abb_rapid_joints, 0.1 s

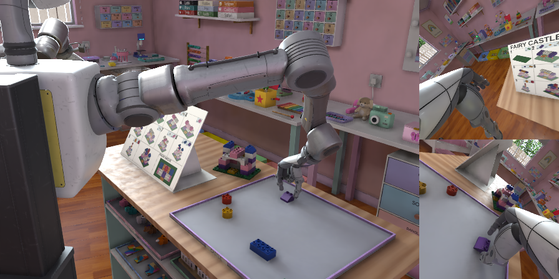R joints 50 107 -93 93 165 -35 -94, 386 -634 39, 0 0 -100, 76 65 0, 27, tips 14 20 134, 16 81 135, 6 47 80, -11 43 71. L joints 77 55 -56 137 62 -102 92, 552 107 315, 0 0 -100, -100 0 0, 104, tips 9 10 133, 25 -112 135, 6 -113 135, -11 -113 131. Torso joints 716. Base. Camera -726 -490 634, 93 10 -36, 10 -99 0
T_ROB_R: MoveAbsJ [49.8,106.5,-93.5,93.3,165.0,-34.8,-94.4], vmax, fine, tool0;
T_ROB_R: g_MoveTo 27.4;
T_ROB_R: Set_thumb [13.6,20.3,134.4];
T_ROB_R: Set_index [16.5,80.6,135.4];
T_ROB_R: Set_middle [6.5,47.1,80.2];
T_ROB_R: Set_ring [-10.8,43.3,71.5];
T_ROB_L: MoveAbsJ [76.7,54.7,-55.9,137.4,62.0,-101.7,91.9], vmax, fine, tool0;
T_ROB_L: g_MoveTo 103.7;
T_ROB_L: Set_thumb [8.8,9.9,133.1];
T_ROB_L: Set_index [24.9,-112.4,134.9];
T_ROB_L: Set_middle [6.5,-112.6,135.3];
T_ROB_L: Set_ring [-11.3,-113.2,131.3];
Set_torso [716.2];
Set_base [0.0,0.0,0.0];

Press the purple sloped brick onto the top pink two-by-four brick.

T_ROB_R: MoveAbsJ [37.5,105.5,-81.3,92.8,164.5,-34.4,-93.8], vmax, fine, tool0;
T_ROB_R: g_MoveTo 21.3;
T_ROB_R: Set_thumb [14.6,24.4,134.4];
T_ROB_R: Set_index [16.5,75.4,135.4];
T_ROB_R: Set_middle [6.4,47.2,80.3];
T_ROB_R: Set_ring [-10.8,43.3,71.6];
T_ROB_L: MoveAbsJ [76.8,54.7,-55.7,137.4,62.3,-101.8,91.9], vmax, fine, tool0;
Set_torso [714.7];
